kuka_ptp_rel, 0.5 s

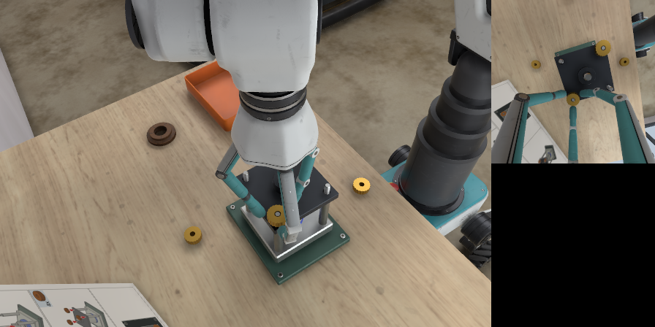R joints 111 1 -93 56 -77 95 102, 604 136 126, -1 0 -100, -70 72 1, 32, tips 0 -23 199, 20 11 199, -19 11 199. Torso joints 258. Camera 750 373 594, -26 -56 -79, -86 51 -8

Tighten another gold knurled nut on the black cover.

PTP_REL {A1 -1.30, A2 -0.02, A3 2.55, A4 -0.14, A5 -2.46, A6 1.34, A7 -60.84}
GRIP(35.1)
SET_thumb({thumb_x 0.0, thumb_y -1.0, thumb_z 0.5})
SET_index({index_x 0.9, index_y 0.4, index_z 0.0})
SET_middle({middle_x -0.4, middle_y 0.8, middle_z 1.1})
